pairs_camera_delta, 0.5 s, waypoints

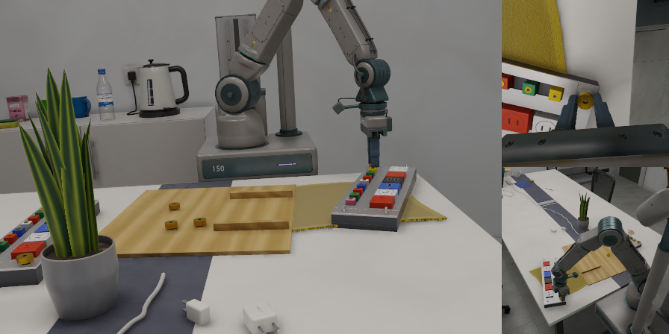R 318 -15 1357, 7 97 22, 3 -22 97, 24. Base. Camera 355, -7 -97 -22

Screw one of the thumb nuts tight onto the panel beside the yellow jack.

position x=+0 y=+0 z=-1 rotation rx=+2.2 ry=+31.4 rz=+7.1 grip=-24 | base forward=+0 left=+0 turn_left=+0.0
